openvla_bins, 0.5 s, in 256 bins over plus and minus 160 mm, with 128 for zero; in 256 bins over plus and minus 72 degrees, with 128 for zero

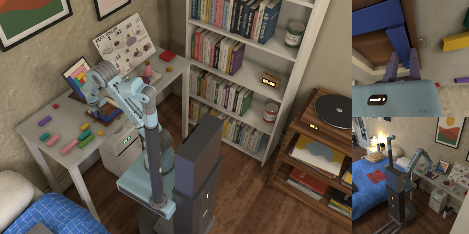R -462 -13 1865, 1 68 73, -59 60 -54, 24. Base. Camera 1393, -1 -68 -73

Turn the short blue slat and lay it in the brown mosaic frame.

127 134 130 129 128 128 1 128 128 128
